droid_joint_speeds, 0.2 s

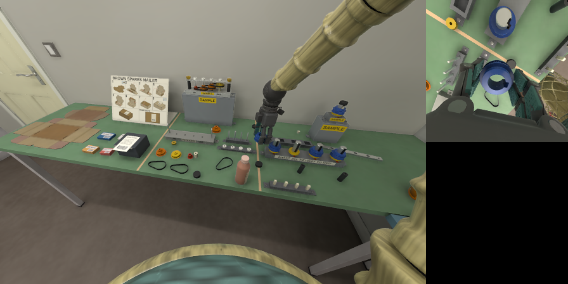R joints 153 10 1 112 -14 -42 -84, 677 -274 1016, 0 0 -100, -100 -2 0, 61. Torso joints 597. Base. Camera 135 -5 1455, 76 -4 -65, -5 -100 0

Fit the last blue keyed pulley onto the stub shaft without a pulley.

[0.04, 0.19, -0.35, -0.06, 0.00, -0.03, -0.03, 0.51, 0.000, 0.000, 0.000, 0.00]
